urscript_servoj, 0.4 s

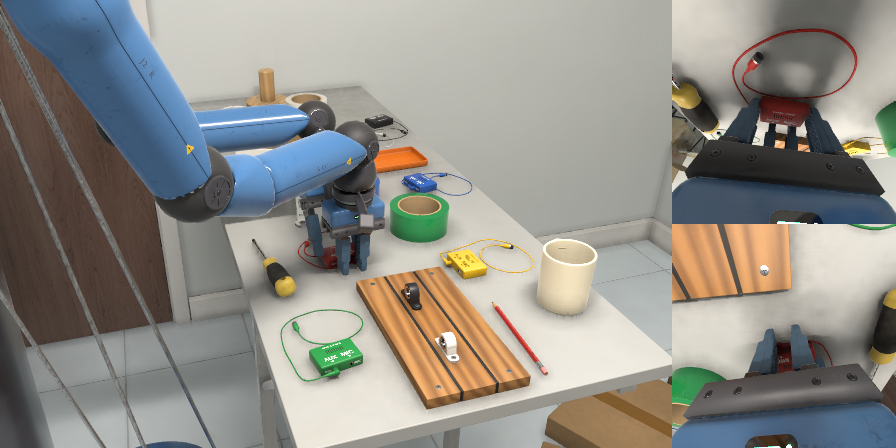R joints -33 19 69 2 -86 -62, 470 48 13, 0 4 -100, -100 -8 0, 22. L joints -2 3 87 28 -87 -84, 461 101 22, 4 -46 -89, 100 9 0, 64. Torso joints 734. Base. Camera 156 -890 625, 26 84 -48, 95 -30 -1
servoj([-0.5764, 0.3230, 1.2068, 0.0370, -1.5093, -1.0798]) # right
rq_move(194) # right
servoj([-0.0324, 0.0492, 1.5195, 0.4803, -1.5152, -1.4660]) # left
rq_move(81) # left
set_torso([0.734])
set_base([0.000, 0.000, 0.0000])

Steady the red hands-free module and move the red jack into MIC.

servoj([-0.5682, 0.3163, 1.2189, 0.0403, -1.5126, -1.0888]) # right
rq_move(255) # right
servoj([-0.0338, 0.0502, 1.5158, 0.4823, -1.5127, -1.4668]) # left
rq_move(107) # left
set_base([0.000, 0.000, -0.0003])
